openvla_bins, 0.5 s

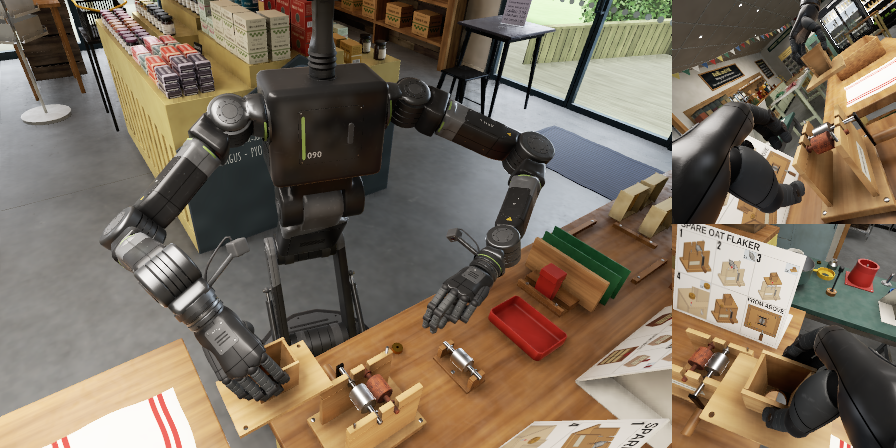R -105 229 699, 35 56 75, 55 53 -65, 49, tips 15 15 124, 21 79 125, 4 79 125, -13 78 121, -27 75 109. L 203 200 862, -44 88 15, 54 13 83, 46, tips 15 -16 124, 24 -78 125, 6 -77 125, -10 -40 66, -22 -39 60. Base. Camera 884, 3 -79 -61

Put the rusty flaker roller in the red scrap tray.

128 128 128 128 128 128 91 128 128 128 128 128 128 128 128 128 128 128 128 128 128 128 92 161 111 119 146 152 122 128 128 128 128 128 128 128 128 128 128 128 128 128 128 128 128 128 128
